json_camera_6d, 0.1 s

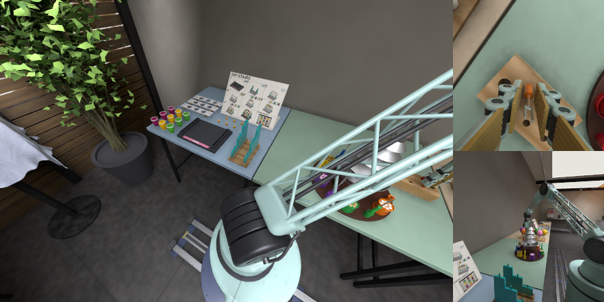R 912 136 682, 0 68 73, -100 -1 1, 21. Base. Camera 1443, 0 -68 -73
{"arm": {"position": [0.912, 0.136, 0.682], "rotation": [-0.015, 0.730, -0.683, -1.000, -0.011, 0.010], "gripper": 0.021}, "base": [0.000, 0.000, 0.000]}

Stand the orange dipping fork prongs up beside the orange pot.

{"arm": {"position": [0.912, 0.135, 0.682], "rotation": [-0.015, 0.730, -0.683, -1.000, -0.010, 0.011], "gripper": 0.000}, "base": [0.000, 0.000, 0.000]}
